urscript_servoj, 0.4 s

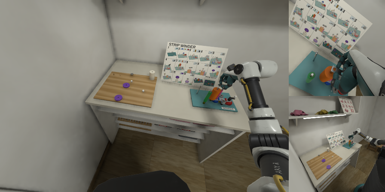R joints 36 50 81 46 -79 12, 544 -555 145, 4 12 -99, 95 -30 0, 6, tips 18 32 107, 18 60 108, 6 45 62, -11 43 56, -22 42 51. Torso joints 317. Base. Head -8 43. Camera 99 -19 598, 68 -10 -72, -14 -99 0
servoj([0.6281, 0.8699, 1.4090, 0.7971, -1.3720, 0.2073])
rq_move(239)
set_thumb([0.018, 0.032, 0.107])
set_index([0.018, 0.060, 0.108])
set_middle([0.006, 0.045, 0.062])
set_ring([-0.011, 0.043, 0.056])
set_little([-0.022, 0.042, 0.051])
set_torso([0.317])
set_base([0.000, 0.000, 0.0000])
set_head([-0.1407, 0.7519])

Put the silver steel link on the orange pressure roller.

servoj([0.6303, 0.8699, 1.4041, 0.7969, -1.3720, 0.2035])
rq_move(255)
set_thumb([0.018, 0.036, 0.104])
set_index([0.019, 0.053, 0.105])
set_middle([0.006, 0.044, 0.063])
set_ring([-0.011, 0.043, 0.055])
set_base([0.000, 0.000, 0.0009])
